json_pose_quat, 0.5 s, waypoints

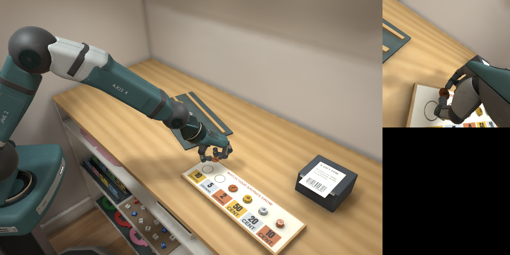R 646 123 44, 0 0 -100, 98 18 0, 11, tips 18 28 107, 18 64 109, 7 45 63. Camera 605 -563 694, -3 80 -60, 100 0 -6
{"arm": {"position": [0.646, 0.123, 0.044], "rotation": [0.001, -0.642, -0.767, -0.001], "gripper": 0.011, "thumb": [0.018, 0.028, 0.107], "index": [0.018, 0.064, 0.109], "middle": [0.007, 0.045, 0.063]}}

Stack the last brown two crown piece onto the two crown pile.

{"arm": {"position": [0.688, 0.037, 0.033], "rotation": [-0.001, -0.693, -0.721, 0.000], "gripper": 0.000, "thumb": [0.018, 0.033, 0.104], "index": [0.019, 0.057, 0.106]}}
